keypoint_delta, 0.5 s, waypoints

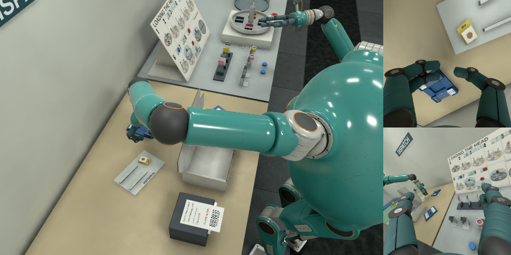R 321 687 1181, -98 7 -18, -13 43 89, 126, tips 0 -75 146, 12 74 147, -12 74 147. L -161 877 730, -1 100 1, -88 -1 -47, 23, tips 0 20 130, 12 -20 131, -12 -20 131. Base. Camera 925, 0 75 66, 100 0 0

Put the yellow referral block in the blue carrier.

R500500500 L491496442518501479484500524t500500500i500500500m500500500 B500500500
